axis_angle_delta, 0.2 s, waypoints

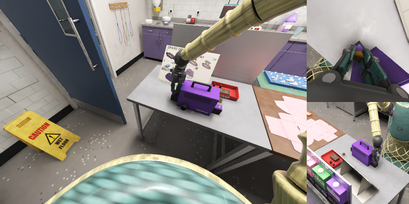R 717 -38 887, -1 1 -100, 35 -94 -1, 25. Base. Camera 129 14 1364, 68 13 -73, 18 -98 0

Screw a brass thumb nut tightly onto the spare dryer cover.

position: 0.0 0.1 0.0; rotation: -0.02 0.01 -1.00 27.1; gripper: 1.6
base: 0.0 0.0 0.0
